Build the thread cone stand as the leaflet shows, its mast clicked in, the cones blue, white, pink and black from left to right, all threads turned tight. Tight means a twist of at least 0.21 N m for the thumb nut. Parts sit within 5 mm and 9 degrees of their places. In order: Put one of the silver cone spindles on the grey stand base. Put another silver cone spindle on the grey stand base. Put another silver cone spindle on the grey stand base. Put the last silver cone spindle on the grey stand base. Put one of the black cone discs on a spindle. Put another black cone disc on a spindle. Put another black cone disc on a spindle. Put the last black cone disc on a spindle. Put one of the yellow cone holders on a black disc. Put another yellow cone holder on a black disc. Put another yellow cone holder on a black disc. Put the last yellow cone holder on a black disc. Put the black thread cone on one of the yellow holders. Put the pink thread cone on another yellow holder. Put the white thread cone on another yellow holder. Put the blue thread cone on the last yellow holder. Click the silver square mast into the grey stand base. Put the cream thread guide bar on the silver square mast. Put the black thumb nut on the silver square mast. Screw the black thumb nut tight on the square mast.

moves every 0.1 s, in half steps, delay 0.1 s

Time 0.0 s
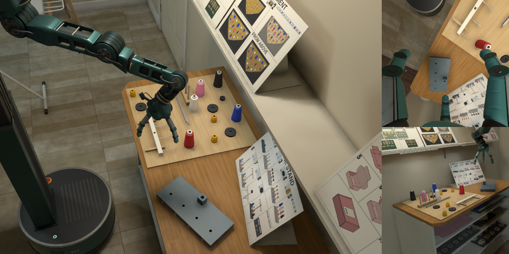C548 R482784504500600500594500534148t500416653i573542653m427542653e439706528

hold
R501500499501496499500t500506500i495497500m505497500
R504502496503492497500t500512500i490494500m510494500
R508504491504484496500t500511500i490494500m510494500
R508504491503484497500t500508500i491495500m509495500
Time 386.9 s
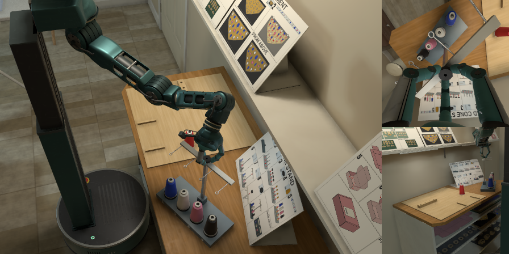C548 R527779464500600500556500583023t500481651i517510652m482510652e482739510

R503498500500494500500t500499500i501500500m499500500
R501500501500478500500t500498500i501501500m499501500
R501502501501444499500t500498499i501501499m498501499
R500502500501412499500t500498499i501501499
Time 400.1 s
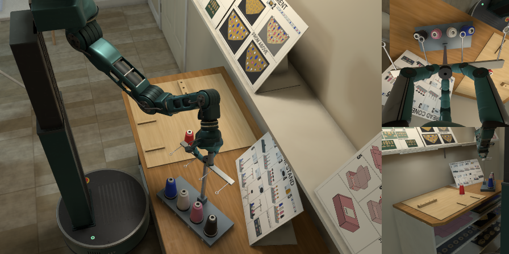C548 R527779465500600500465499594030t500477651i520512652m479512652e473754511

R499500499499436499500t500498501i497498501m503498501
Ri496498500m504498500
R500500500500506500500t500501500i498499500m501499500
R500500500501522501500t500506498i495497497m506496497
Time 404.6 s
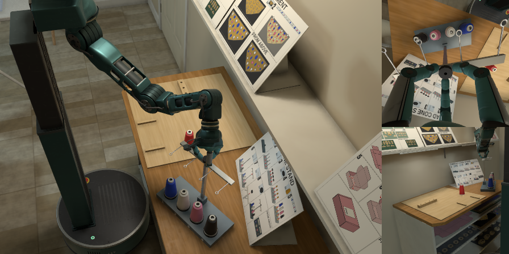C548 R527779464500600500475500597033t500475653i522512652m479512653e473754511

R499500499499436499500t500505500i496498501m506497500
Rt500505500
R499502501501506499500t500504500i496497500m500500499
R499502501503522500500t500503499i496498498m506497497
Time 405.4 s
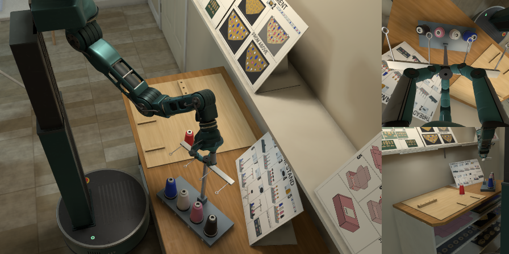C548 R527779464501600501482499598023t500481652i518510652m482510652e475752512

R501500501499608501500t500511495i486492492m515491492
R500500500500600500500t500508496i489494494m512493494
R500498500500566500500t500503499i496498499m504498499
Rt500499500i501500500m499500500
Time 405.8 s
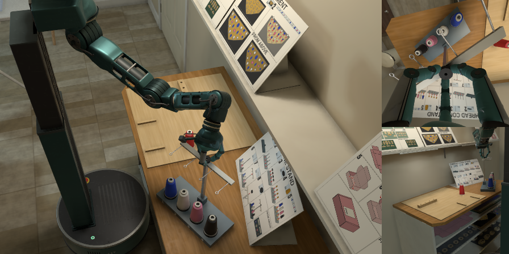C548 R527779464501600500547500588023t500481652i518510652m483510652e481742511

R501500501500498500500t500499500m499501500
R500500500500478500500t500498500i501501500m498501500
R500500500500444500500t500498500i502501500m498501500
R500500500500412500500t500497500i503502500m497501500
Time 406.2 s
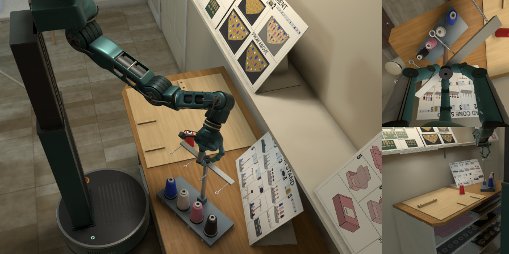C548 R527779464500600500547500588028t500478652i520511652m480511653e480743511

R499500501500394500500i502501500
R499500501500390500500
R497500500500392500500t500499500
R499500499500400500500t500503500i498499500m503498500
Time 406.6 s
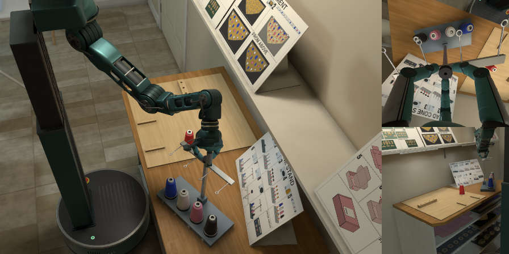C548 R527779465500600501484499599033t500476652i522513652m478512653e475752512

R500500497499436499500t500505500i496497500m505497500
Rm505497500
R500500500500504500500t500504500i496497500m502499500
R499500501500522500500t500502499i496498498m505497497
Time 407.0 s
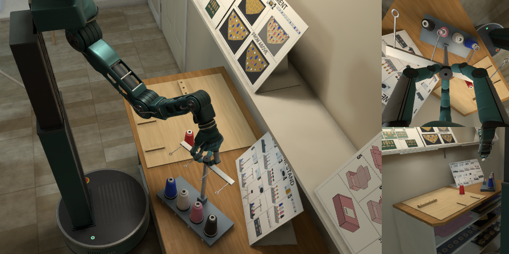C548 R527779464500600500441500581027t500480653i519511653m481511653e471756510

R500500503500556500500t500507497i491495495m511494494
R501502501500588500500t500508496i490494494m512493494
R500500500500604500500i490494495
R501498501500606500500t500509496i488493494m513492493
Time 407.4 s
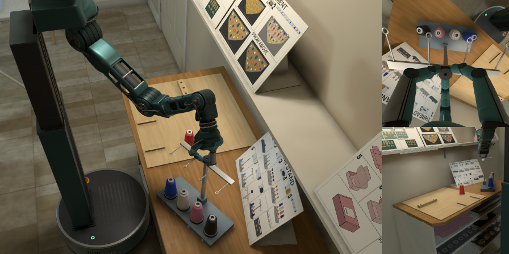C548 R527779464500600500473500596024t500481652i518510652m482510652e474754512

R501498501500608500500t500510496i487492494m515491493
R501498501500602500500t500508496i489494495m512493494
R500498500499566501500t500503499i496498499m504498499
R500498500500526503500t500499500i501500500m499500500
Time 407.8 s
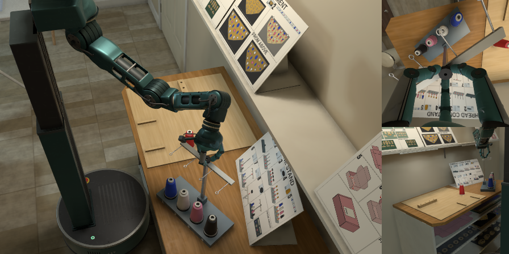C548 R527779464501600500552500585024t500481652i518510652m482510652e481740511

R500498500501498501500t500499500i501501500m499501500
R500500500500480500500t500498500i501501500m498501500
R500500500500444500500t500498500i502501500m498501500
R501500501500412500500t500498500
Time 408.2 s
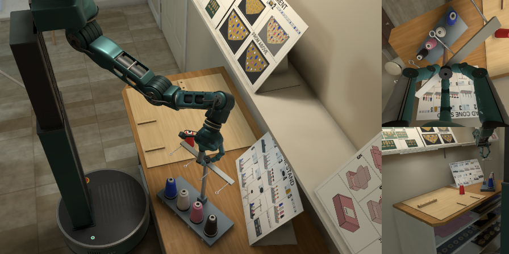C548 R527779464500600500552500586028t500479652i520512652m480511653e481740511

R500500500500394500500i501500499
R497500500500392500500t500499500m499501500
R497500500500392500500t500499500
R499500499500398500500t500502500i499499501m503498500
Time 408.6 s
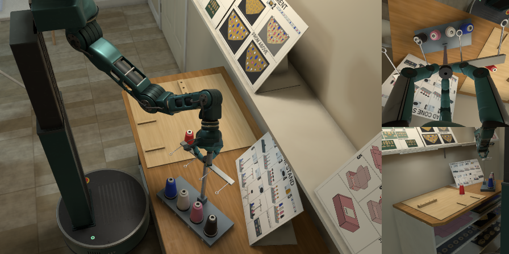C548 R527779465500600500475500597032t500476652i521512652m479512653e473754511

R500500497500434500500t500505500i497499501m505497500
R499500499501476499500
R500500500501506499500t500504500i496497500m501499499
R499502501500522500500t500502499i497498498m506497497
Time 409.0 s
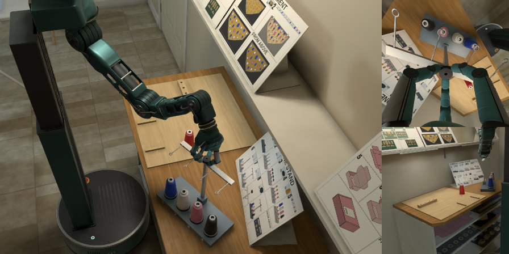C548 R527778464500600500440500580027t500480653i519511653m481511654e471756510

R499502501500554500500t500506497i492495496m511493495
R499500501500588500500t500508496i490494495m513493494
R499500501500606500500t500509496i490494495
R500500503499608501500t500509496i488493494m514492493
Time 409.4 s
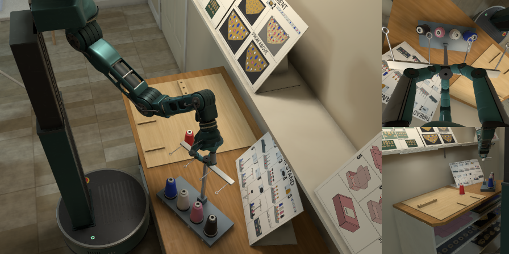C548 R527779464500600501473499596024t500481652i518510652m482510653e474754511

R501500501500606500500t500510495i487492493m515491492
R500498500500600500500t500508496i490494495m512493494
R500498500499566501500t500503499i496498499m504498499
R501498501499528501500t500499500i501500500m499500500
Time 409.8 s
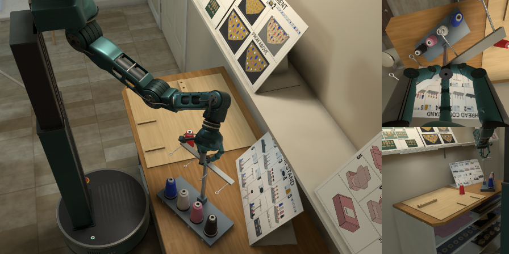C548 R527779464501600500547499589023t500481652i518510652m483510652e481742511

R501498501500498500500t500498500i501501500m499501500
R500500500501478499500t500498500i501501500m498501500
R500500500500444500500t500498500i502501500m498501500
R499500501500412500500t500498500m498501500
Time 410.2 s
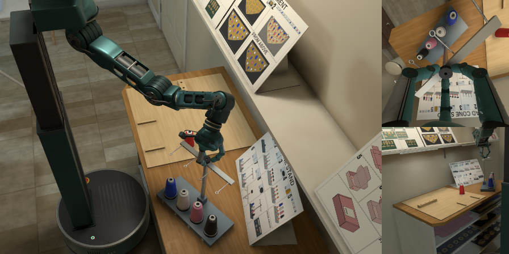C548 R527779464500600500552500586028t500478652i520511652m481511653e481740511

R499500501500394500500
R499500499500390500500t500499500m498501500
R499500499500390500500t500499500
R499500499500398500500t500502500i498499500m503498500
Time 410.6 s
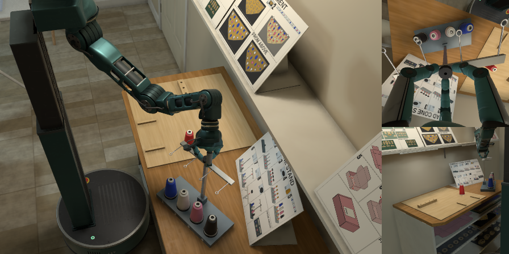C548 R527779464500600501475499597032t500476652i521512652m478512653e473754511

R499500499499436499500t500504500i496498500m505497500
Rt500504500i496498500
R501500501500506500500t500504500i496498500m501499499
R500500500500522500500t500502499i496497498m506497497
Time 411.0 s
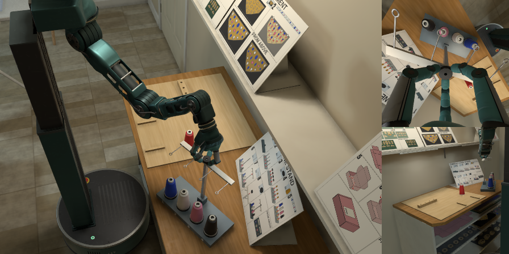C548 R527779464500600500440500580027t500479652i519511653m481511653e471756510

R499502501501554499500t500506497i490494495m511493494
R500502503501588499500i489494494m512493494
R501500501501604501500t500507497
R501500501500608503500t500508496i489494494m513492494
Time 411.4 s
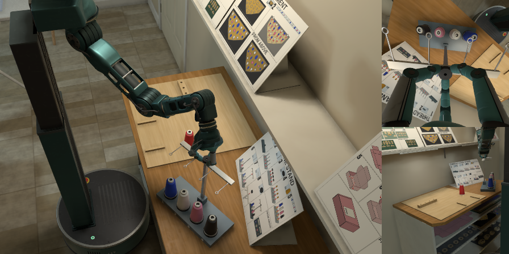C548 R527779464501600501473500596024t500480652i518510652m482510652e473754511

R501498501499608501500t500509496i487493493m514492493
R501498501499602501500t500509496i486492493m515491493
R501498499499566501500
hold
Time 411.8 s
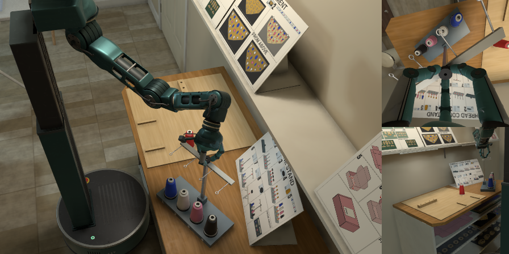C548 R527779464500600500547500588023t500481651i518510652m482510652e481742511

R500498500500504500500
hold
Rt500507497i489493494m512493494
Rt500504499i493496497m508496497
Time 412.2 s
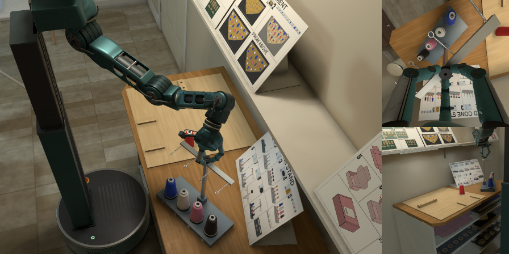C548 R527779464500600500556500583024t500481651i518510652m482510652e482739511

R501498499500502500500t500501499i497499499m503498499
Rt500500499i501500500m499500500
R500500500500494500500t500499500
R500500500500478500500t500498500i501501500m499501500
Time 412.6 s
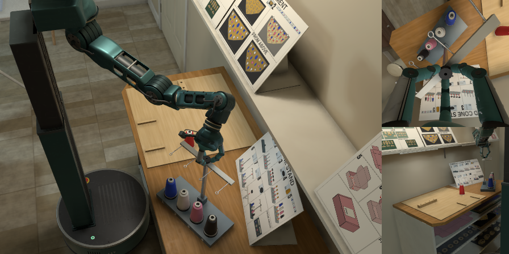C548 R527779464500600500557500582027t500479651i519511652m481511653e482739510

R501500501500444500500t500498500i501501499m498501499
R501500501500412500500m498501500
R499502501500394500500
R497500500500390500500m499501500
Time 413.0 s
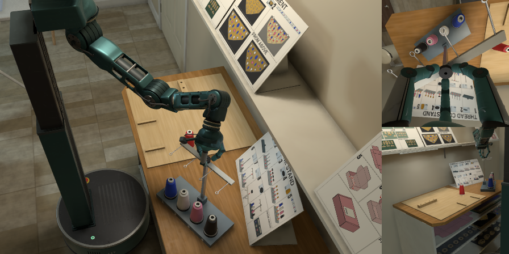C548 R527779464500600500524500597030t500477652i520512652m480512652e479746512

R497500500500392500500t500499501i501500501
R499500499500400500500t500501501i499500501m503498500
R499502499500436500500t500503501i497498501m504498500
Rt500505500i496498500m504498500
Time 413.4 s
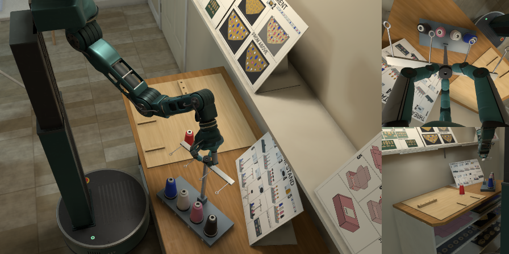C548 R527779464500600500444500583030t500477652i521512652m480512653e471756510

R500500500501504499500i495497500m500500499
R500500500500522500500t500503499i496498498m505497498
R499500501500556500500t500505497i492496496m509495496
R499500501500588500500t500508496i490494494m512493494
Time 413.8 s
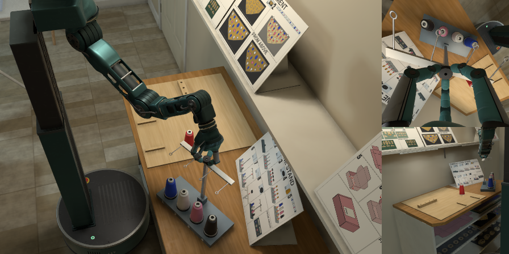C548 R527779464500600500450500586025t500480653i518511653m481511652e472755511

R500500500500604500500
R501498501500606500500t500509496i488493494m513493494
R501498501500608500500t500510495i487493493m514492493
R500498500499602501500t500508497i489494495m511494495
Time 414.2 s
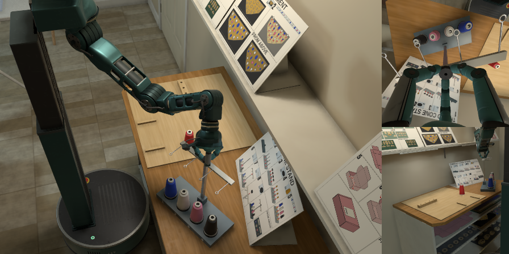C548 R527779464501600501511499599024t500481652i518510652m482510652e477749512

R500498500499566501500t500503499i496498499m503498499
R500498500500526500500t500499500i501500500m499500500
R501498501500498500500t500498500i501501500m499501500
R500498500500478500500t500498500i501501500m498501500
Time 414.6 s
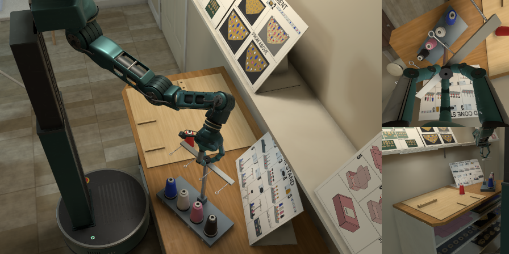C548 R527779464500600500557500582027t500479652i519511653m481511652e482739510

R501500501500444500500t500498500i502501500m498501500
R499502501500412500500
R499502501500394500500
R497500500500390500500t500499500
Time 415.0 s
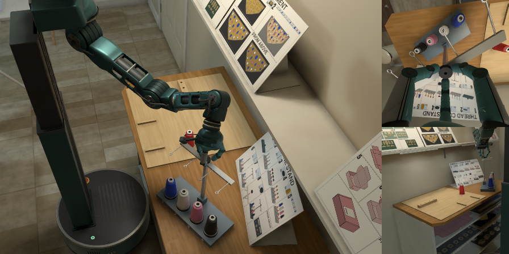C548 R527779464500600500514500599031t500477652i521512653m479512652e477750512

R499498499500392500500t500499500
R499500499500398500500t500502500i497498500m502499500
R499500499499436499500t500504500i495497500m504498500
Rt500504500
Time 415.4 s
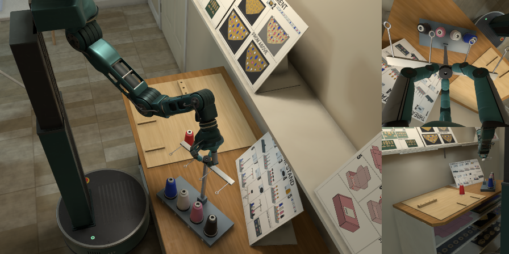C548 R527779464499600500444500583029t500478652i520512653m480512652e471756510

R500500500501506499500t500504500i499499500m501499500
R501500501501522501500t500503498i494497497m505497497
R501500501501554501500t500507496i488493493m511494494
R501500501500586500500i489493494m511494495
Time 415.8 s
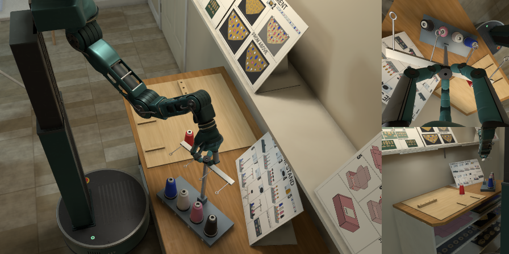C548 R527779464500600500446500584026t500480653i518511653m481511652e471756510

R501500501500604500500t500508497i488493494m511494495
R501498501500608500500t500509496i487493493m513493494
R501498501499610501500t500510496i485492493m514492493
R503498500499604501500t500507497i489494495m511494495
